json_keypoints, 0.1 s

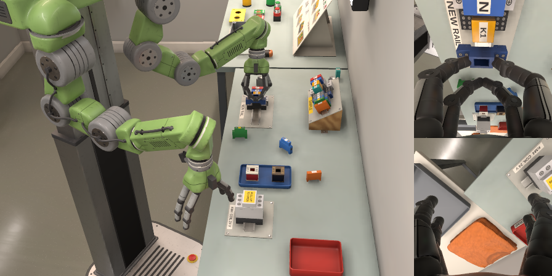R 486 -206 193, 0 0 -100, 35 94 0, 126, tips 18 -74 147, 18 74 147, -18 74 147, -18 -74 147. L 290 447 93, 11 -26 -96, 91 41 0, 27, tips 18 19 146, 18 -24 146, -18 -4 146, -18 5 146. Base. Camera 1037 -947 1142, -46 64 -62, 84 53 -7
{"right": {"points": [486.2, -205.9, 312.6, 461.0, -274.5, 192.7, 511.4, -137.4, 192.6], "thumb": [18.4, -73.9, 146.7], "index": [18.4, 73.7, 146.7], "middle": [-18.4, 73.7, 146.7], "ring": [-18.4, -73.7, 146.7]}, "left": {"points": [276.6, 478.0, 208.1, 311.6, 456.4, 93.0, 268.7, 437.1, 93.1], "thumb": [18.2, 19.1, 145.7], "index": [18.4, -24.0, 146.0], "middle": [-18.4, -4.5, 146.3], "ring": [-18.4, 4.6, 146.2]}, "base": [0.0, 0.0, 0.000]}

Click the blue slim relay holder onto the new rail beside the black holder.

{"right": {"points": [486.1, -205.7, 312.7, 461.0, -274.3, 192.7, 511.5, -137.2, 192.6], "ring": [-18.4, -73.6, 146.7]}, "left": {"points": [276.4, 478.8, 193.2, 304.7, 454.2, 78.1, 275.3, 440.9, 78.3], "thumb": [18.3, -9.4, 130.6], "index": [18.4, 18.2, 122.5], "middle": [-18.4, 36.7, 114.4], "ring": [-18.4, -35.5, 114.7]}, "base": [-0.1, 0.0, 0.000]}
